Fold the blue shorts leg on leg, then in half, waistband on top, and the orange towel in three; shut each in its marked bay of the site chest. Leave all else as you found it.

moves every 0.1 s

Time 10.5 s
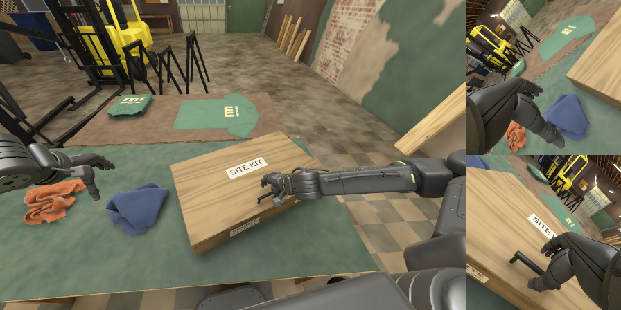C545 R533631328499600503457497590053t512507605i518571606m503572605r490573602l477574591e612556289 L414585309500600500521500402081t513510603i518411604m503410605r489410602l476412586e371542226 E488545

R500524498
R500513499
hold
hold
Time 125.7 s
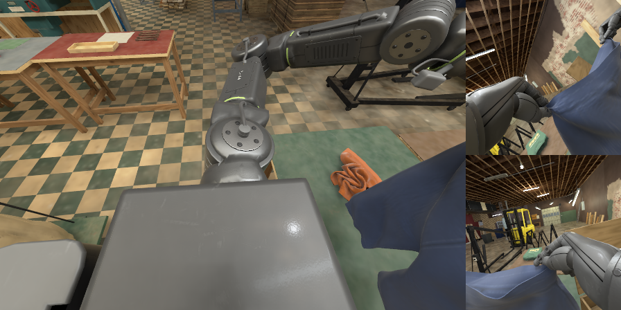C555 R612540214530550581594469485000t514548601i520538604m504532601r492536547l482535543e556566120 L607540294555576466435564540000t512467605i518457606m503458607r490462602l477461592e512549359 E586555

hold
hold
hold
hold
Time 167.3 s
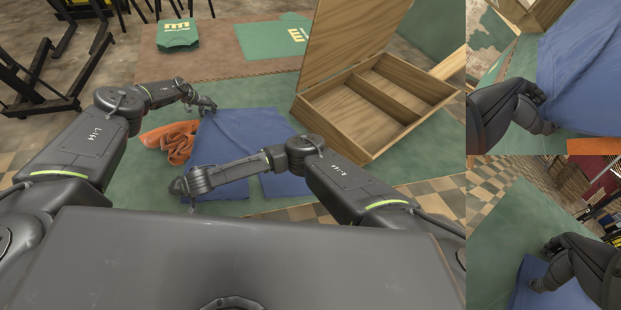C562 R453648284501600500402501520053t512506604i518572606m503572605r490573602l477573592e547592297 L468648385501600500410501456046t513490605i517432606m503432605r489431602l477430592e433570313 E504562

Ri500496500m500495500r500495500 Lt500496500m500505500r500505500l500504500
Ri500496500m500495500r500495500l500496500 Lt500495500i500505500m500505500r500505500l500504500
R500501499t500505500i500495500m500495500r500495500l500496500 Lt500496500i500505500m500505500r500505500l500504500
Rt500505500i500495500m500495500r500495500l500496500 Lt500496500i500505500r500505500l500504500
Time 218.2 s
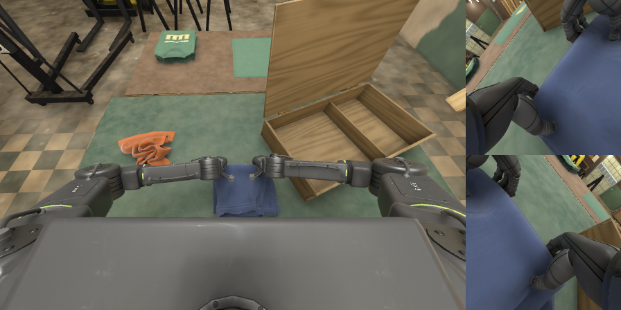C562 R527667317504599487474514596037t512511604i517561605m503561605r489560603l477560591e599591280 L487667315496599487475486404037t513490604i518441605m503440605r489442602l477441592e411601280 E500562

Rt500506500i500494500m500495500r500494500l500495500 Lt500494500i500505500m500504500r500504500l500505500
Ri500494500m500495500r500494500l500495500 Lt500494500m500504500r500504500l500505500
Rt500506500i500494500m500495500r500494499l500495500 Lt500493500i500505500m500504501r500504500l500505500
Rt500506500i500493500m500495500r500493499l500495500 Lt500493500i500505500m500504501r500505500l500505500
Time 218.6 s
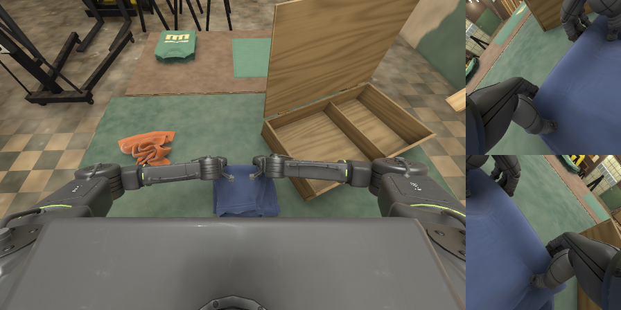C562 R527667317504599487474514596029t512513605i517555606m503555605r489554603l477554591e599591280 L487667315496599487475486404031t513488605i518445605m504445605r489446602l477448592e411601280 E500562

Rt500507500i500493500m500495500r500494500l500495500 Lt500492500i500505500m500505500r500505500l500505500
Rt500508500i500492500m500495500r500495500l500495500 Lt500497500i500506500m500506500r500505500l500505500
Rt500509500i500492499m500495500r500495500l500495500 Li500506500m500506500r500505500l500505500
Rt500509499i500491499m500495500r500494500l500495500 Li500507500m500505500r500505500l500506500
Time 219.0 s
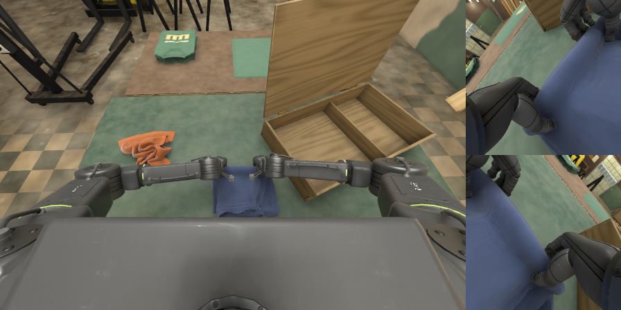C562 R527667317504599487474514596020t512516605i517549607m503549605r489548602l476548592e599591280 L487667315496599487475486404024t513487605i518450606m504451606r489452602l476454592e411601280 E500562

Rt500504499i500491498m500495500r500494500l500495500 Lt500497499i500508499m500506499r500505500l500506500
Ri500491498m500494500r500494500l500495500 Li500508498m500506499r500506500l501505500
Ri500496499m500494500r501493499l501495500 Li500508498m500506500r500506500
Rm500494499 Lm500505500r500506499
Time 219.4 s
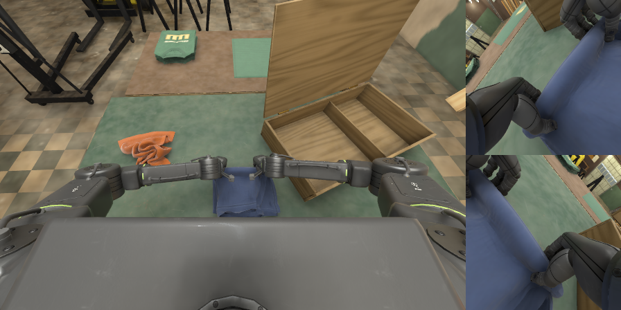C562 R527667317504599487474514596015t513516605i518544606m503543606r489541603l476542592e599591280 L487667315496599487475486404019t513488605i518456606m503458605r489458603l477459592e411601280 E500562

Rt500511499i499494498m500498499 Lm500505500
Rt502531491i498484493m501494496l500499500 Lt501479497i498508497m500504498
Rt505545479i497476487m502490494r500499500 Lt503460487i497517491m501508494
Rt507549471i496473483m502487492 Lt506449474i496525485m502513491
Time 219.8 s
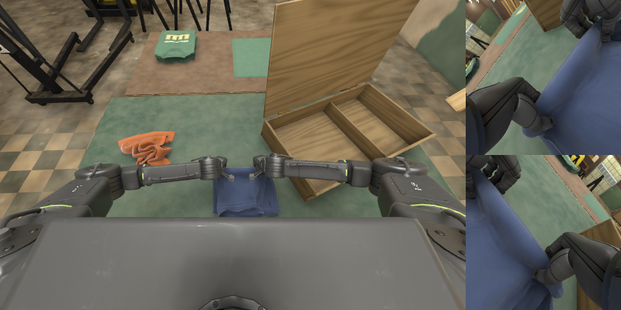C562 R527666317504599487474514596006t513522605i518541605m503541605r489539603l477540592e599591280 L487667315496599487475486404006t513479604i517461605m503461605r489461602l477460592e411601280 E500562

Lt506454473i497525484m502513492
Rt507546471i496473483m503487493
Rt507546471m502486493 Lt506456473i496526483m502514492
Rm502485492 Lt506456473r501501500
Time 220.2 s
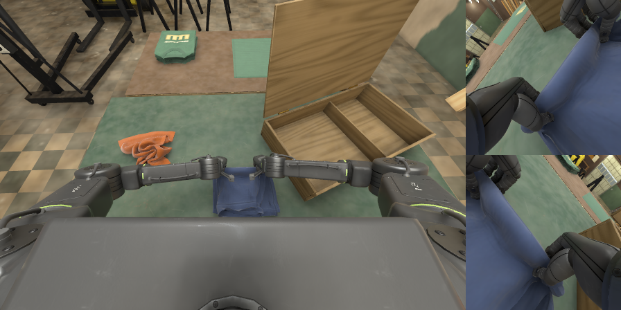C562 R527666317504599487474514596004t513524604i518541605m503540605r489540603l477540592e599591280 L487667316496599487475486404003t513476604i518460605m503461605r489461602l477460592e411601281 E500562

Rt507547470 Lt506455473
Lt506455472
Rm502485491
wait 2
R500499499 L500498499
R500495499 L500494499
R500490499 L499489498
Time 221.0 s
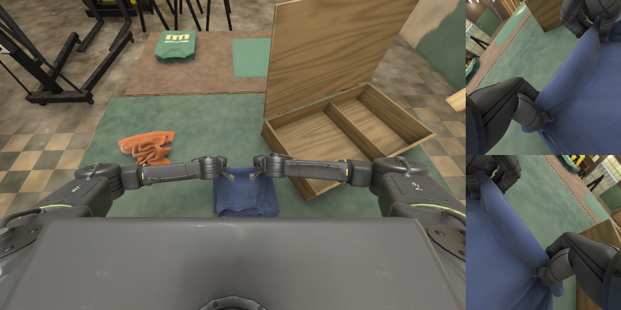C562 R527666317504599487474514596004t513524604i518541605m503540605r489540603l477540592e599591280 L487666315496599487475486404003t513475604i518460605m503461606r489460603l477460592e411601280 E500562

R500485498t507547470 L499484498
R500481497 L499481497
R500480497 L500480497
R500480497 L500480497
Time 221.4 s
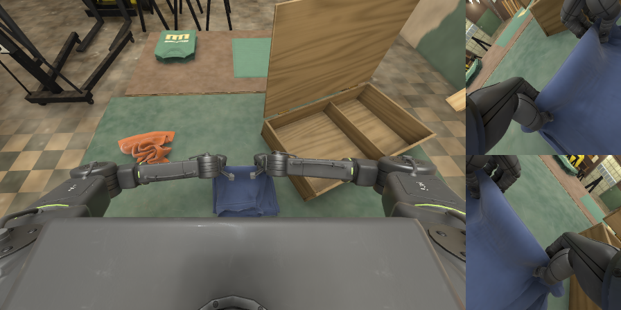C562 R527660316504599487474513596004t513524604i518541605m503540606r489540603l477540592e601589280 L487660315496599487475486404003t513475604i518460605m503461606r489461603l477460592e410599281 E500562

R500480497 L500480497
R500480497 L500480497
R500480497 L499480497
R500480498 L499480498e497492506
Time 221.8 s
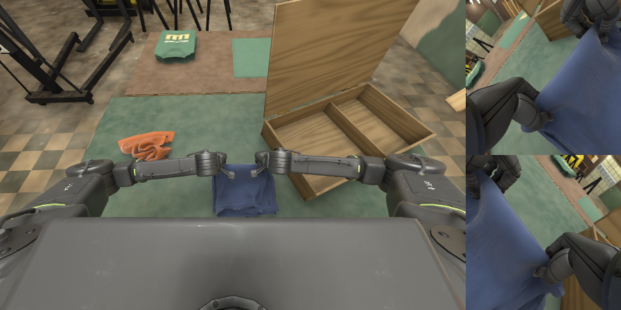C562 R527653315504599487474513596004t513524604i518541605m503540606r489540603l477540592e603587280 L487653314496599487475487404003t513475604i518460605m503461606r490461603l477460592e408598281 E500562

R500480497 L499480497e497491507
R500480497 L500481497e497488510
R500481497 L500481497e497487511
R500484498 L500484498e498485513
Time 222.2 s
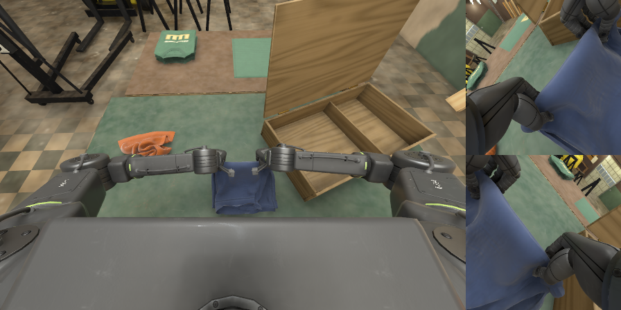C562 R527646315504599487474513596004t513524604i518541605m503540606r489540603l477540592e604584280 L487646313496599487475487404003t513475604i518460605m503461606r490461603l477460592e407594284 E500562

R500488498 L499487498e498485513
R500492498 Le499489509
hold
hold
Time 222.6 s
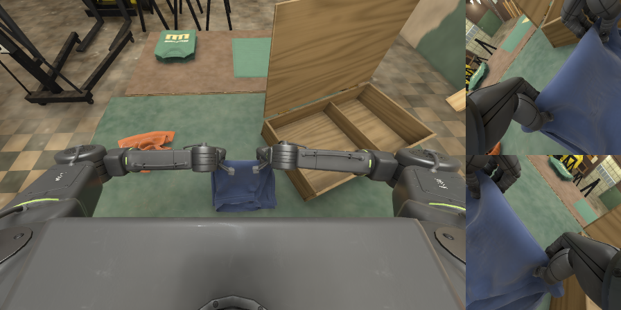C562 R527643314504599487474513596004t513524604i518541605m503540606r489540603l477540592e605583281 L487643313496599487475487404003t513475604i518460605m503461606r490461603l477460592e407590288 E500562

hold
L500499499
R500497499 L500497499e500496503
R500492500501500500500 L500491499501500499500e499488508
R500484500502500501500 L500484500502500499500e498478515
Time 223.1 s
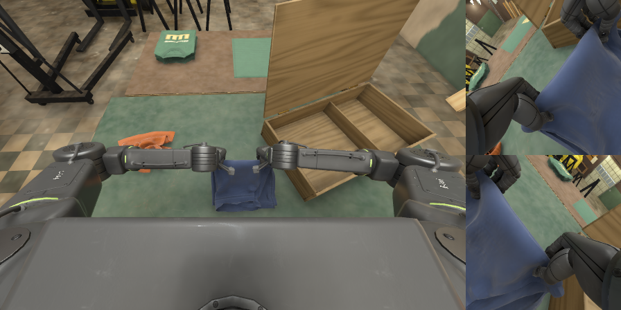C562 R527642314504599488474513596004t513524604i518541605m503540606r489540603l477540592e605583281 L487642313497599488475487404003t513475604i518460605m503461606r490461603l477460592e407589289 E500562

R500475501503500501500 L500475501503500499500e498467521
R500469501504500501500 L499469502503500499500e499460523
R499465502504500501500 L499465503504500499500e499457522
R499465503504500501500e504483507 L498465503504500499500e499459518
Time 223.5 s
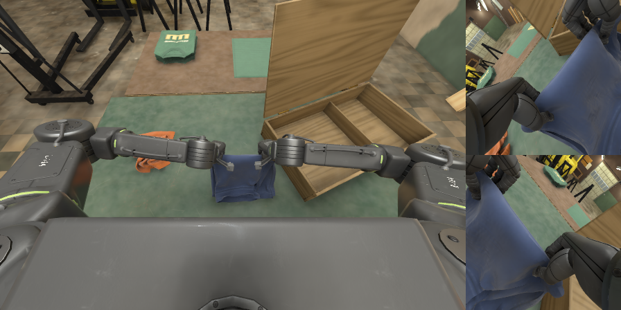C562 R527631315502600492474508596004t513524604i518541605m503540606r489540603l477540592e607579281 L487631314498600492474492404003t513475604i518460605m503461606r490461603l477460592e406576296 E500562

R499465504504500501500e504478509 L498466504504500499500e499461514
R500466505504500501500e504473510 L498466505504500499500e499464511
R500467505504500501500e503472510 L499466506504500499500e499466509
R500467505504500501500e503471510 L499467506504500499500e499468506
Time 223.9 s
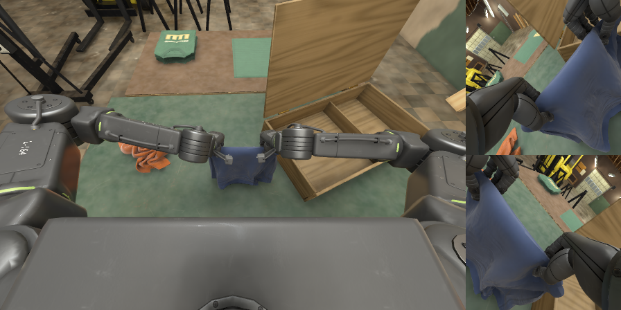C562 R527620318501600497474503597003t513525604i518541605m503540606r489540603l477540592e608571284 L487620316499600497474497403003t513475604i518460605m503461606r490461603l477460592e406564300 E500562

R500467506504500501500e502471509 L499467506503500499500e498467505
R499467507503500501500e501470509 L498467506503500499500e498464503
R499468508503500501500e500469508 L497468508503500499500e498462502
R498468509e499469508 L497468509e498461500
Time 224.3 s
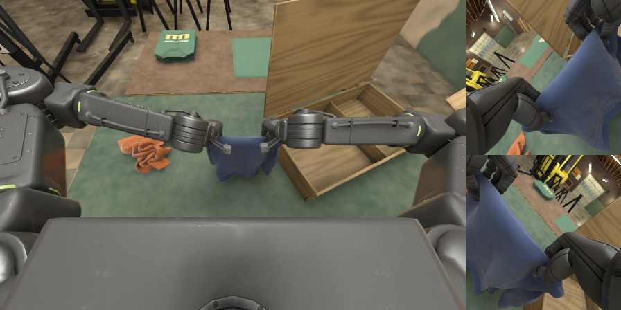C562 R527608320500600502474498597003t513525604i518541605m503540606r489540603l477540592e608560288 L486608319500600501474501403003t513475604i518460605m503461606r490461603l477460592e406551301 E500562

R497469510502500501500e498469507 L497469511502500500500e498461498
R497469511502500501500e498469508 L496469512502500500500e498461496
R496469512e496468506 L495469513502500499500e495462492
R495469514502500500500e495468506 L495469514502500499500e497463491
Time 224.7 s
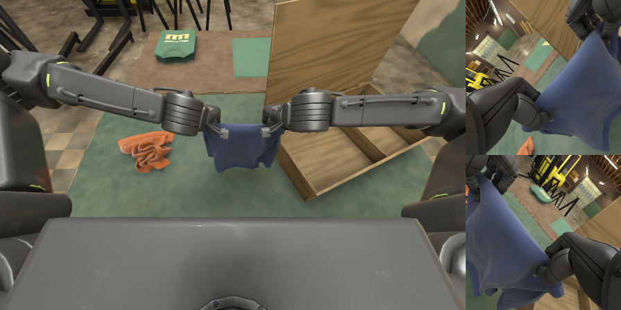C562 R525598325499600504474496596003t513525604i518542605m503540606r489540603l477540592e608549290 L485598324501600504474504403003t513475604i518460605m503461606r490461603l477460592e405537300 E500562

R494469515502500500500e493468505 L494470515502500499500e496465489
R494470516502500501500e493469504 L493470516502500499500e496467487
R494470517502500501500e491468503 L493470517502500499500
R494471518502500501500e492472502 L493470518502500500500
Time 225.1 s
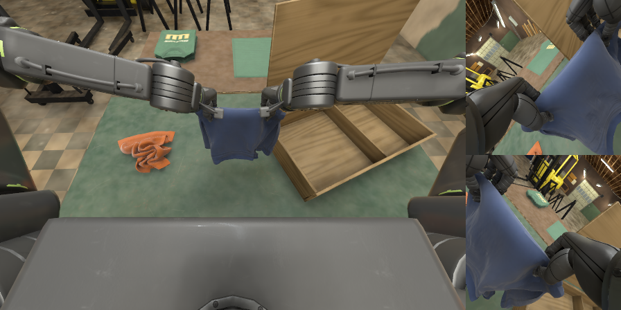C562 R523587331499600506474494596003t513525604i518542605m503540606r489540603l477540592e605538291 L483587330502600506474506404003t513475604i518460605m503461606r490461603l477460592e403526296 E500562

R493471519503500501500e491478503 L493471519502500500500
R493473518 L493473519502500500500
R494477515 L494477516502500499500
R496484511501500500500 L495484511
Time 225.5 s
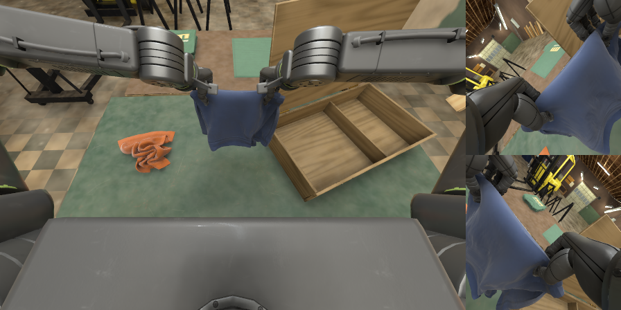C562 R521579337498600508474492596003t513525604i518542605m503540606r489540603l477540592e602531292 L481579337502600508474508404003t513475604i518460605m503461606r490461603l477460592e402522293 E500562

R498491505 L497491505
L499496501
hold
hold
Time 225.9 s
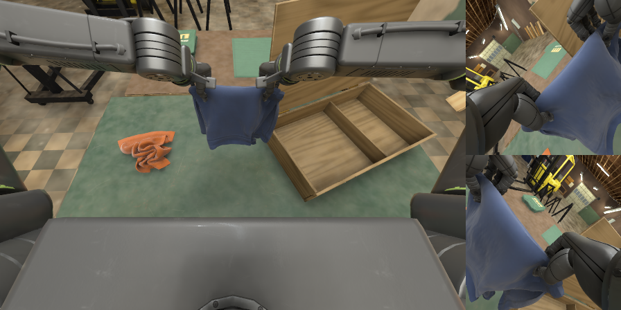C562 R521577338498600508474491596003t513525604i518542605m503540606r489540603l477540592e602530293 L481577338502600508474508404003t513475604i518460605m503461606r490461603l477460592e401522292 E500562

hold
hold
R500499499
hold
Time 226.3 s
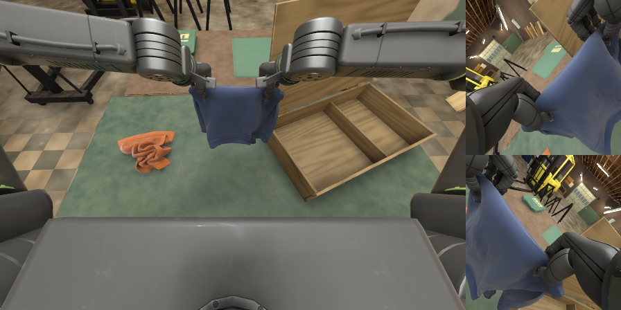C562 R521577338498600508474491596003t513525604i518542605m503540606r489540603l477540592e602530293 L481577338502600508474508404003t513475604i518460605m503461606r490461603l477460592e401522292 E500562

hold
hold
hold
hold
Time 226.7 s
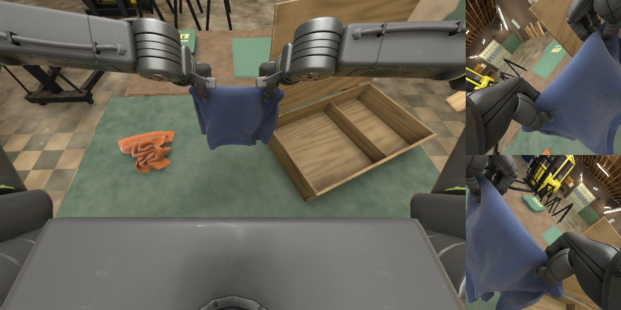C562 R521577339498600508474491596003t513525604i518542605m503540606r489540603l477540592e602530293 L481577338502600508474508404003t513475604i518460605m503461606r490461603l477460592e401522292 E500562

hold
hold
hold
hold
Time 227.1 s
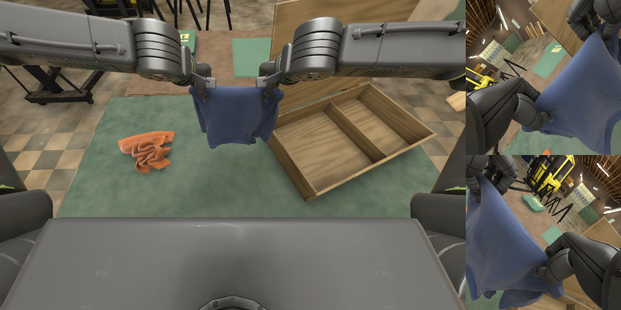C562 R521577339498600508474491596003t513525604i518542605m503540606r489540603l477540592e602530293 L481577338502600508474508404003t513475604i518460605m503461606r490461603l477460592e401522292 E500562

hold
hold
hold
hold
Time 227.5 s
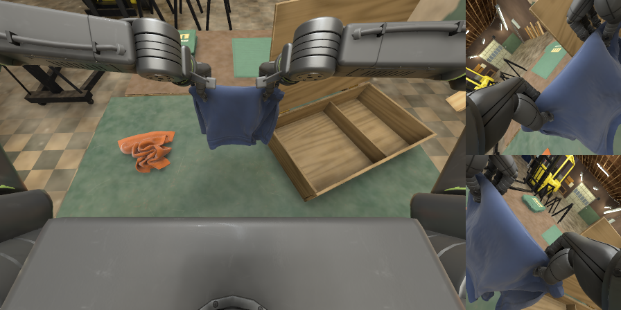C562 R521577339498600508474491596003t513525604i518542605m503540606r489540603l477540592e602530293 L481577338502600508474508404003t513475604i518460605m503461606r490461603l477460592e401522292 E500562

R500500482502500501500e504497496 L500500481502500499500
R500501464503500501500e506489491 L499501464503500499500
R501502451504500501500e506480487 L499502451504500499500e494495493
R500502450504500501500e502476488 L499502450504500499500e498488492
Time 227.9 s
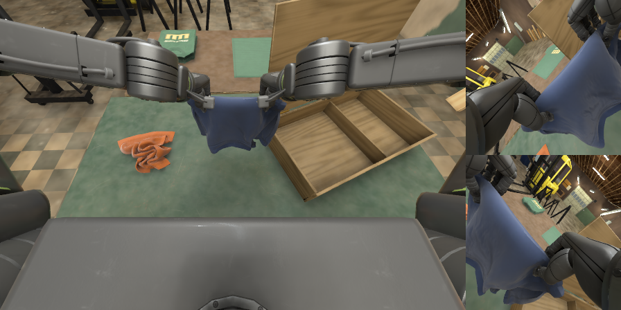C562 R521578327497599512474487596003t513525604i518542605m503540606r489540603l477540592e603527290 L480578326503599512475512404003t513475604i518460605m503461606r490461603l477460592e399521290 E500562

R500501465e500482493 L500501464e501487495
R500501483e499491497 Le502492497
hold
hold
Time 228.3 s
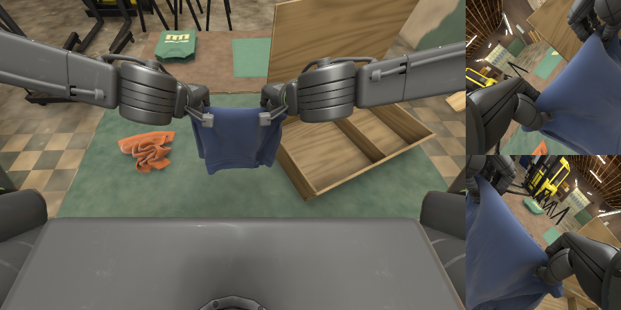C562 R521579322497599514474486596003t513525604i518542605m503540606r489540603l477540592e603523289 L481579321503599513475514404003t513475604i518460605m503461606r490461603l477460592e400518290 E500562

L499500500500500500500
L499499498
hold
hold
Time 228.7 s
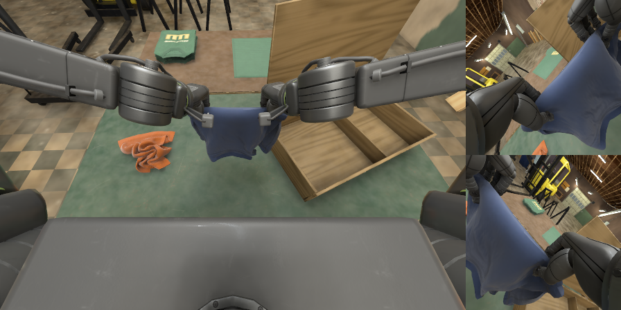C562 R521579321497599514474486596003t513525604i518542605m503540606r489540603l477540592e603523289 L480579320503599514475514404003t513475604i518460605m503461606r490461603l477460592e400518290 E500562

B499498501
B497492503
B495485506
B493478508
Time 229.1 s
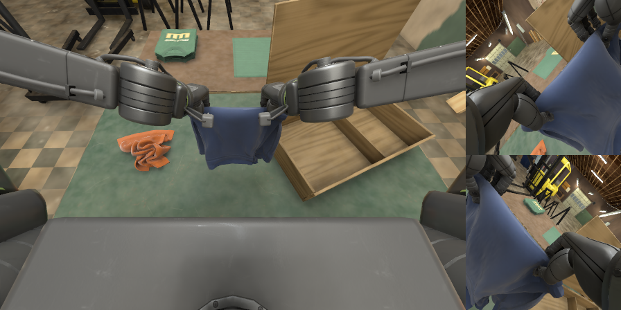C563 R521579321497599514474486596003t513525604i518542605m503540606r489540603l477540592e603523288 L481579320504599513475514404003t513475604i518460605m503461606r490461603l477460592e400518290 E500562

B491472511
B488466513
B486460516
Ri496472482 B485454518
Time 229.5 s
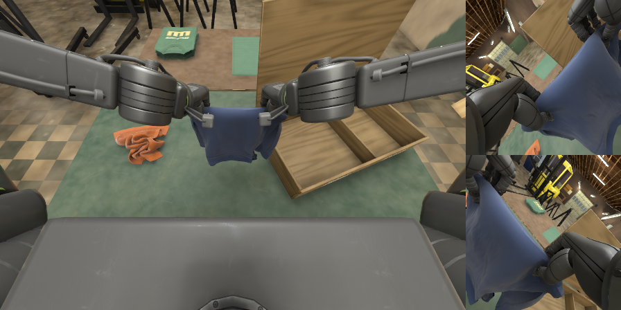C562 R521579321497599514474486596003t513525604i518542605m503540606r489540603l477540592e602523289 L481579320503599514475514404003t513475604i518460605m503461606r490461603l477460592e398518291 E500562

B484449520
B482445521
B481441522
B480437524
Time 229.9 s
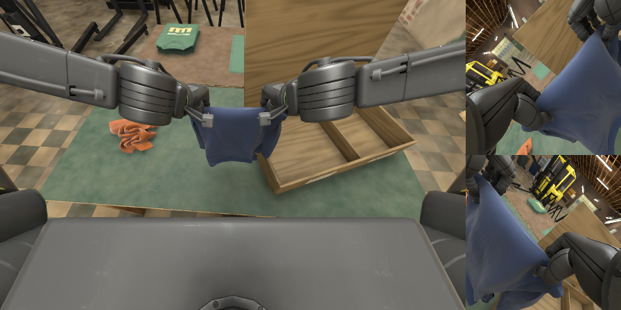C562 R521579321497599514474486596003t513525604i518542605m503540606r489540603l477540592e601523289 L481579320503599514475514404003t513475604i518460605m503461606r490461603l477460592e397518291 E500562

B479434526
B478431527
B478430527
B477429527
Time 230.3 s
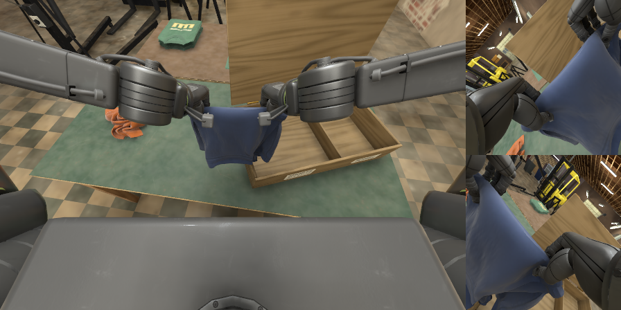C562 R521579322497599514474486596003t514525604i518542605m503540606r489540603l477540592e600523289 L481579321503599514475514404003t513475604i518460605m503461606r490461603l477460592e397518292 E500562

B477429527
B477430527
B478431527
B479432526
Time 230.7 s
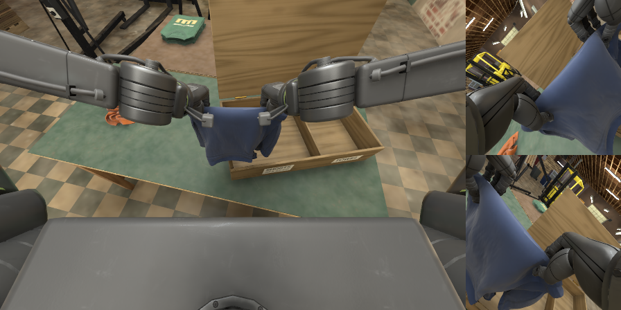C562 R521579322497599514474486596003t514525604i518542605m503540606r489540603l477540592e600523289 L480579321503599514475514404003t513475604i518460605m503461606r490461603l477460592e397518292 E500562

B479434525
B480438524
B481442523
B483446521
